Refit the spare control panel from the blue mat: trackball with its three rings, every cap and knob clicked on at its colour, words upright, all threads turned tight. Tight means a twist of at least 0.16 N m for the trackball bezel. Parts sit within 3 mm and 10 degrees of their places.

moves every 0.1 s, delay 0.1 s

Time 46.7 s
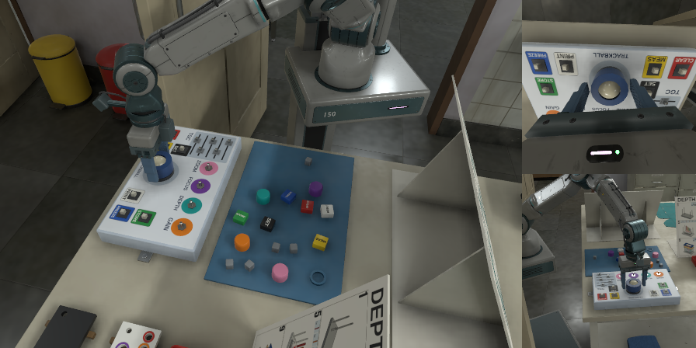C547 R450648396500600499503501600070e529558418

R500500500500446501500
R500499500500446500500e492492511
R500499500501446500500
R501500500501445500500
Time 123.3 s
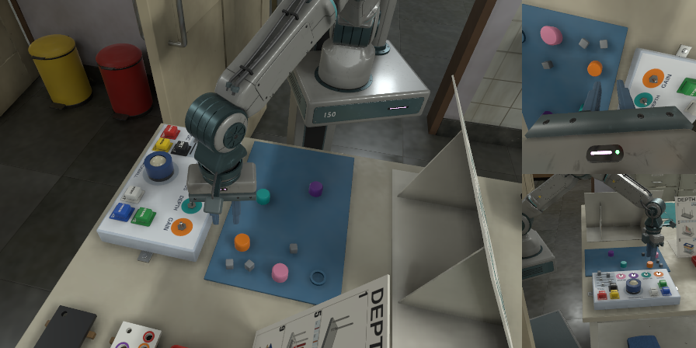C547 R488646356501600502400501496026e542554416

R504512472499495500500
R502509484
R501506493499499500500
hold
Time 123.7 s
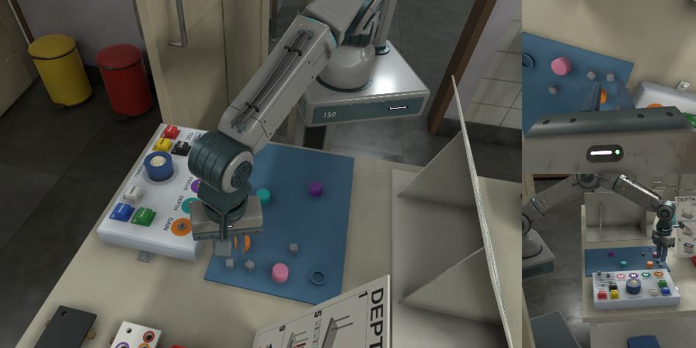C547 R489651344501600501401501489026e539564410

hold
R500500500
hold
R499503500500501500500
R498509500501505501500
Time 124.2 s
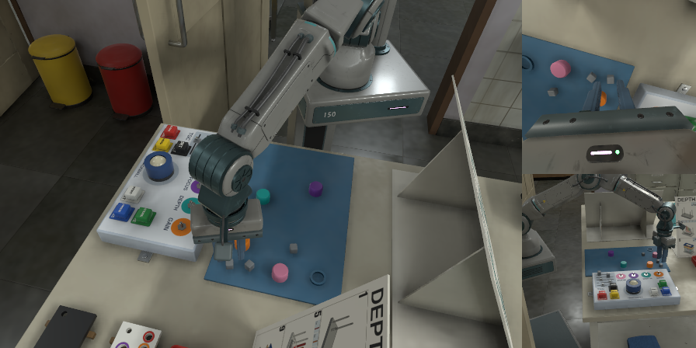C547 R490652343501600500401501489026e539565409

R497515500501507501500
R499517499
R499514500
R500509500
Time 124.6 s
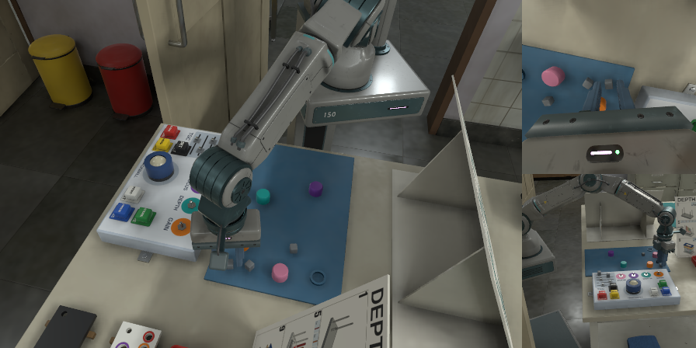C547 R489658343500600501400500495026e539568408

R500506500
hold
hold
R500500501500500500474
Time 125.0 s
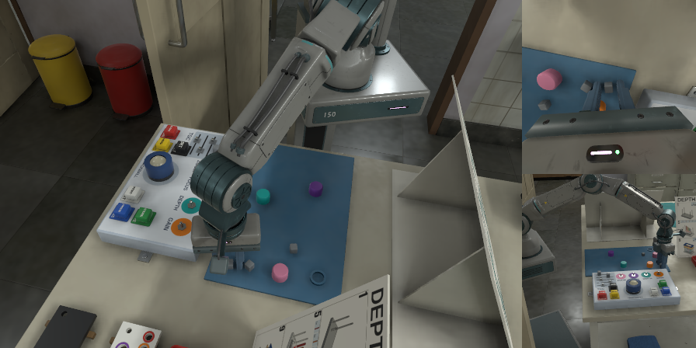C547 R489660343500600501400500495026e538569407

hold
hold
hold
hold
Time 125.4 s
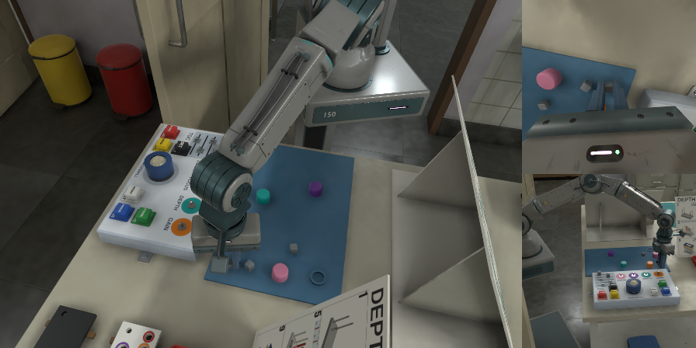C547 R489660343500600501400500495013e538569407

hold
R500493501
R499485504500501500500
R498476515500502500500
R495473527500503500500
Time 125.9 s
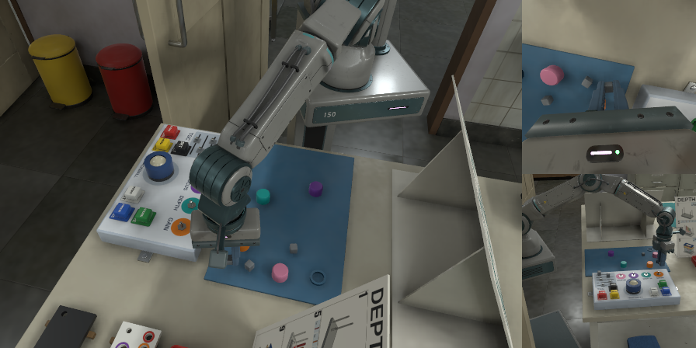C547 R489656344500600501400500496013e539567408

R493473538500504500500
R492478545500505500500
R491484549500505500500e507467524
R491488551501505500500
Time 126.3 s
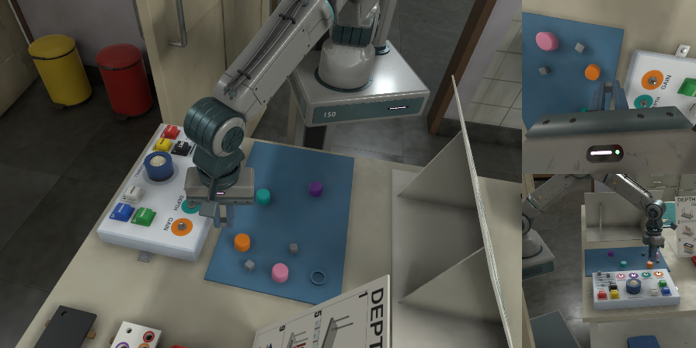C547 R486647360500600500400500502013e541553417

R491491552501505500500
R490493552501506500500
R490494552500506500500
R490496552500505500500
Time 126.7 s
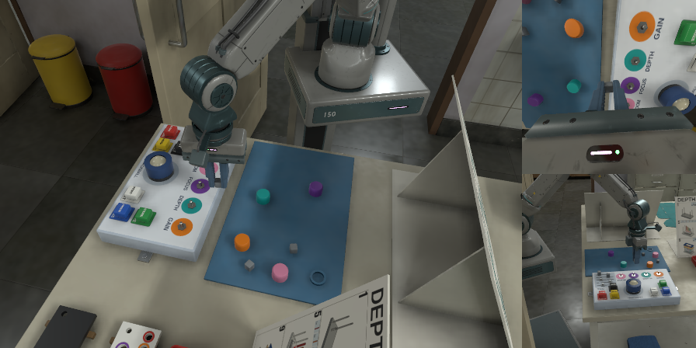C547 R482643382500600501400500510013e542542427

R490498553501505500500
R491500552501505500500
R491502552501506500500
R491504551500506500500
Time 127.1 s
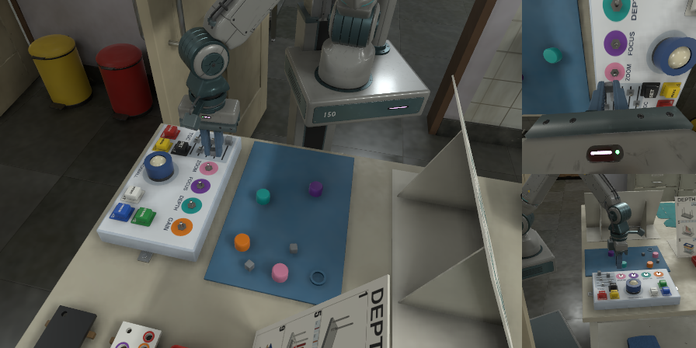C547 R479643403500600501401500517013e541534437

R492506543500505500500
R494507532500503500500e496497507
R496507520501502500500
R498506510
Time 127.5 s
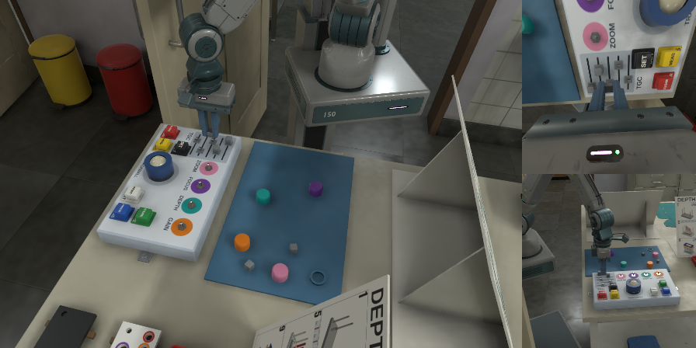C547 R476645419500600501403500523013e539530444

R500504504
hold
R500500500
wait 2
R502503500
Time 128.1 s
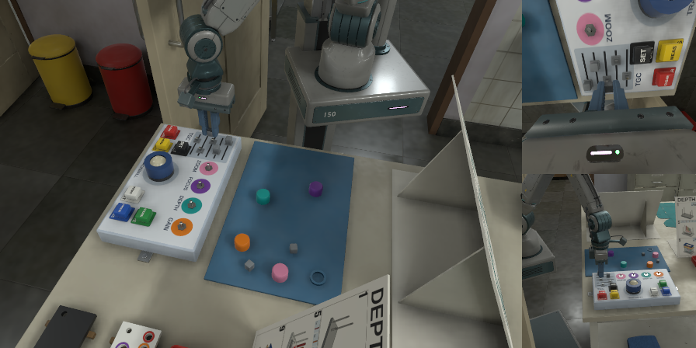C547 R476646421500600501403500523013e538531443

R503506499499501499500
R502508499
R500508500
R500508501
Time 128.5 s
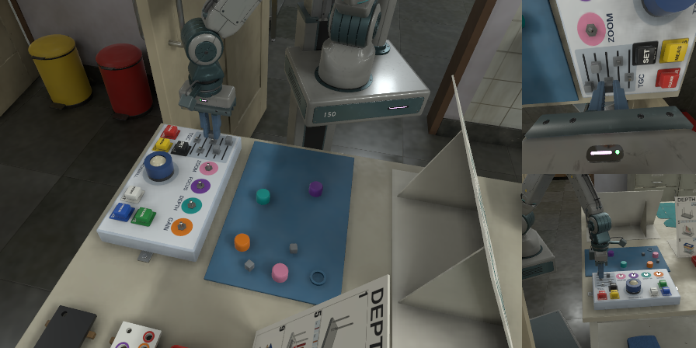C547 R476648421501600501403501524013e538531443

R500508500
R500507500
R500507500
hold
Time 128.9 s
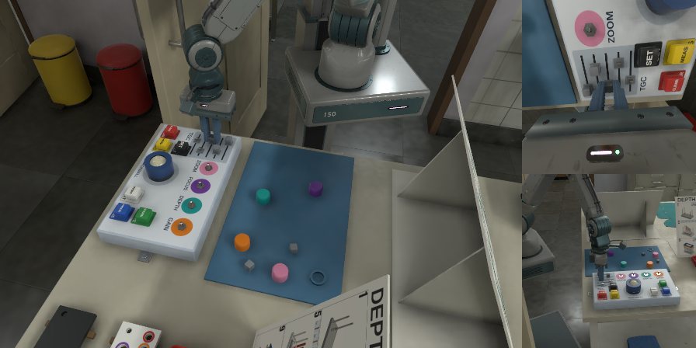C547 R476651421501600501403501524013e536533442

hold
R500502500
R500499500
R500498500
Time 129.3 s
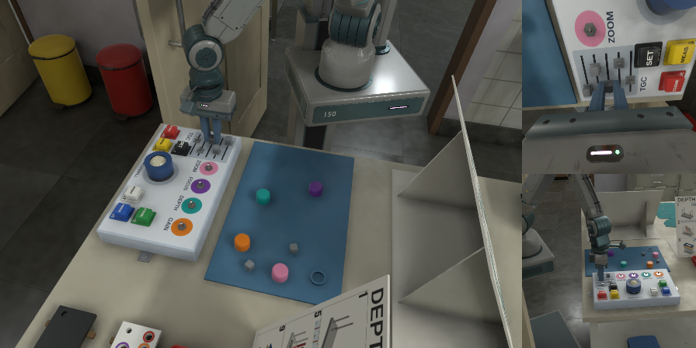C547 R476651421501600500403501524013e536533442

hold
hold
R500500500
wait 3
R500500500500500500510
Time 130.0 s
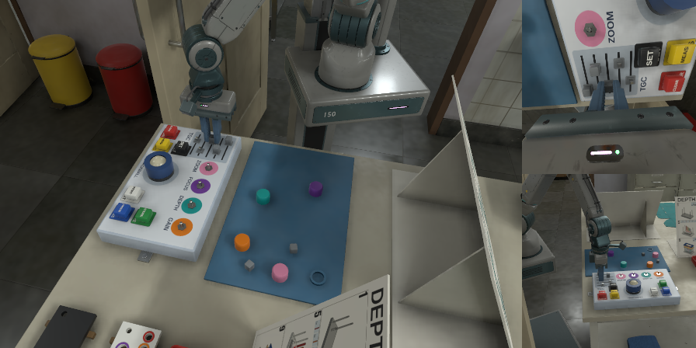C547 R476651421501600501403501524013e536532442

hold
hold
hold
R500497500
R500490500
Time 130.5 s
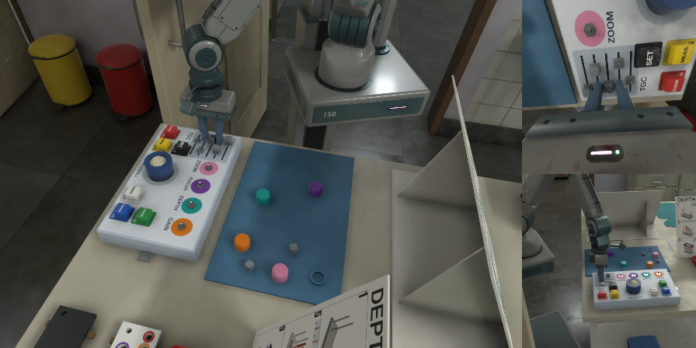C547 R476651421501600501403501524023e536532442

R502483493500501501500
R506479480500503500500
R511481465500505500503
R514487455500507500500
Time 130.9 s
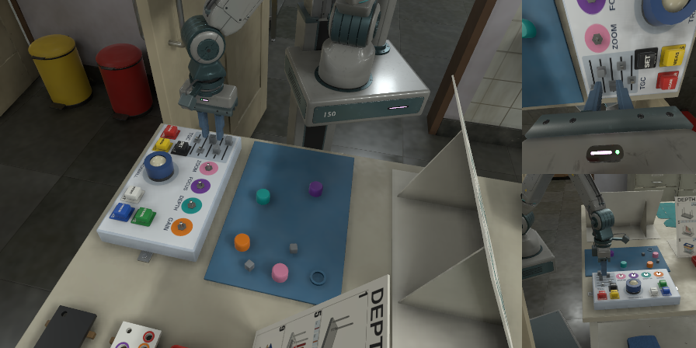C547 R478644415501600500404501527023e540531443

R515493450500509500500
R515498448500509500500
R516501447500509500500
R516503447500509500500
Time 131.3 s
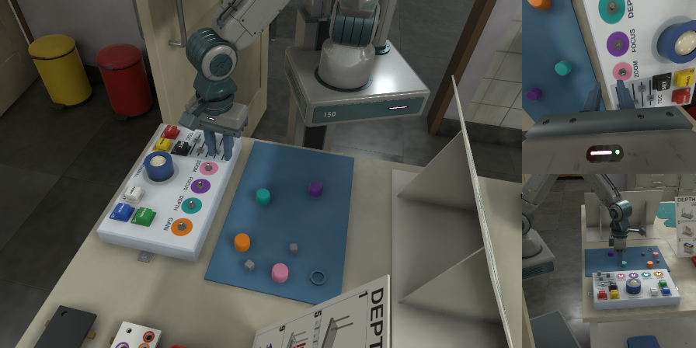C547 R484642395500600501408500538026e545534436

R516504448500509500500e510521472
R515506449499509500500e509523472
R516507448499509499500
R515508449499509500500
